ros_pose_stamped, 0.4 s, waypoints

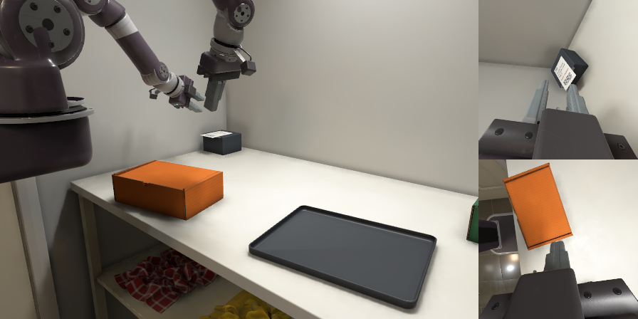R 474 -56 261, 1 40 -92, 100 9 5, 0. L 692 262 218, 85 18 -49, -45 -23 -86, 32. Base. Camera -87 -700 362, 69 67 -27, 70 -72 -1
right_pose: {position: {x: 0.4738, y: -0.0565, z: 0.2615}, orientation: {x: -0.658, y: -0.725, z: -0.154, w: 0.132}}
right_gripper: {position: 0.0000}
left_pose: {position: {x: 0.6922, y: 0.2617, z: 0.2184}, orientation: {x: -0.705, y: 0.500, z: -0.343, w: 0.368}}
left_gripper: {position: 0.0320}
base: {forward: 0.0000, left: 0.0000, turn_left: 0.000}

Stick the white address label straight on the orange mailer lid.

right_pose: {position: {x: 0.4890, y: -0.0511, z: 0.2688}, orientation: {x: -0.602, y: -0.777, z: -0.149, w: 0.108}}
right_gripper: {position: 0.0020}
left_pose: {position: {x: 0.7410, y: 0.3221, z: 0.2189}, orientation: {x: -0.593, y: 0.503, z: -0.386, w: 0.496}}
